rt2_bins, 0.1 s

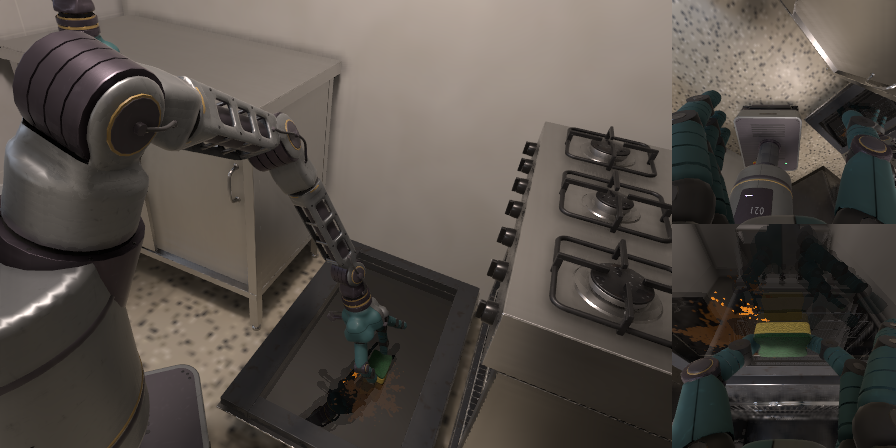R 200 -793 218, -26 -28 -92, 72 -70 0, 74, tips 0 -55 232, 37 158 212, 0 47 235, -37 160 211. L 640 -126 852, 0 0 -100, 0 -100 0, 202, tips 0 120 232, 37 -117 234, 0 -117 234, -37 -117 234. Camera -567 -277 1386, 75 -32 -58, -34 -94 8

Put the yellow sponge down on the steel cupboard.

0 127 145 128 128 128 128 181 128 128 128 128 128 128 128 128 128 128 128 128 128 128 128 128 128 128 0 128 128 128 128 128 128 128 128 128 128 128 128
